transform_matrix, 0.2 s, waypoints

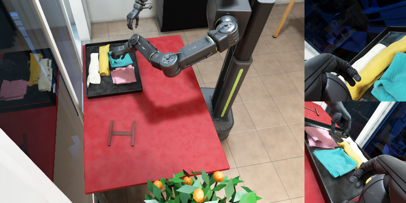R 572 -192 117, 1 27 -96, 67 72 20, 30, tips 12 18 104, 20 61 105, 5 61 105, -9 34 56, -18 33 50. L 644 77 96, 20 -9 -98, -98 -3 -20, 32, tips 13 -17 104, 19 -62 105, 5 -62 105, -8 -33 55, -18 -32 50. Base. Camera 398 1180 1161, 2 -59 -81, -100 -4 1
right matrix: -0.744 0.668 0.007 0.572 0.645 0.716 0.268 -0.192 0.174 0.205 -0.963 0.117; gripper: 0.030; thumb: 0.012 0.018 0.104; index: 0.020 0.061 0.105; middle: 0.005 0.061 0.105; ring: -0.009 0.034 0.056; little: -0.018 0.033 0.050
left matrix: 0.016 -0.980 0.197 0.644 -0.995 -0.034 -0.090 0.077 0.095 -0.195 -0.976 0.096; gripper: 0.032; thumb: 0.013 -0.017 0.104; index: 0.019 -0.062 0.105; middle: 0.005 -0.062 0.105; ring: -0.008 -0.033 0.055; little: -0.018 -0.032 0.050
base: 0.000 0.000 0.000

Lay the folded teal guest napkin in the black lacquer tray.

right matrix: -0.745 0.668 0.007 0.571 0.644 0.716 0.269 -0.192 0.175 0.205 -0.963 0.117; gripper: 0.029; thumb: 0.013 0.018 0.104; little: -0.017 0.033 0.050
left matrix: 0.054 -0.987 0.153 0.663 -0.995 -0.066 -0.078 0.061 0.087 -0.148 -0.985 0.088; ring: -0.008 -0.034 0.055; little: -0.017 -0.032 0.050
